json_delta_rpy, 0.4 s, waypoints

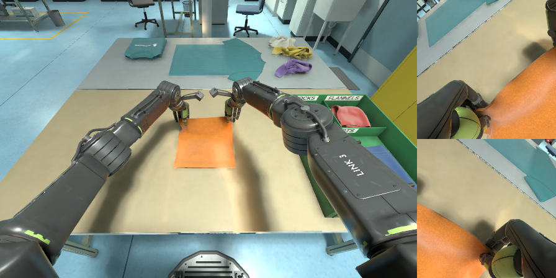R 684 -89 873, -22 6 -97, 98 5 -21, 0, tips 16 48 121, 20 59 126, 4 54 124, -13 50 122, -27 53 109. L 669 102 869, -22 -7 -97, -98 5 21, 0, tips 11 -49 121, 19 -57 125, 2 -58 125, -13 -51 122, -28 -54 109. Base. Head 0 50. Camera 103 0 1438, 64 0 -77, 0 -100 0

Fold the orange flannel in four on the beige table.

{"right": {"position": {"x": -1.6, "y": -1.1, "z": 3.7}, "rotation": {"roll": -0.5, "pitch": -2.4, "yaw": 0.0}, "thumb": {"thumb_x": 3.7, "thumb_y": 26.2, "thumb_z": -15.3}, "index": {"index_x": 0.5, "index_y": -22.7, "index_z": -9.9}, "middle": {"middle_x": 1.2, "middle_y": -6.9, "middle_z": -3.5}, "ring": {"ring_x": 0.0, "ring_y": 0.9, "ring_z": 0.0}, "little": {"little_x": -0.8, "little_y": 0.9, "little_z": 0.0}}, "left": {"position": {"x": -2.7, "y": 0.8, "z": 2.4}, "rotation": {"roll": 0.0, "pitch": -1.4, "yaw": 0.0}, "thumb": {"thumb_x": 9.0, "thumb_y": -24.6, "thumb_z": -14.4}, "index": {"index_x": 1.5, "index_y": 19.7, "index_z": -9.2}, "middle": {"middle_x": 2.5, "middle_y": 10.0, "middle_z": -4.3}, "ring": {"ring_x": 0.0, "ring_y": -0.9, "ring_z": 0.0}, "little": {"little_x": 0.2, "little_y": -1.3, "little_z": 0.0}}, "base": {"forward": -0.4, "left": -0.4, "turn_left": 0.0}}
